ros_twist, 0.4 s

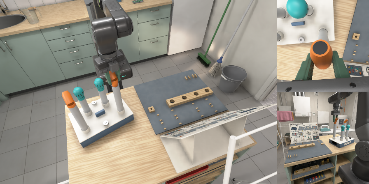R 554 -58 309, 0 0 -100, -22 98 0, 33. Base. Camera 1084 -108 800, -64 19 -74, 33 94 -5

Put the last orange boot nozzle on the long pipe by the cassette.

twist: {linear: {x: 0.000, y: 0.000, z: -0.008}, angular: {x: 0.00, y: 0.00, z: 0.00}}
gripper: {position: 0.019}
cmd_vel: {linear: {x: 0.000, y: 0.000}, angular: {z: 0.000}}
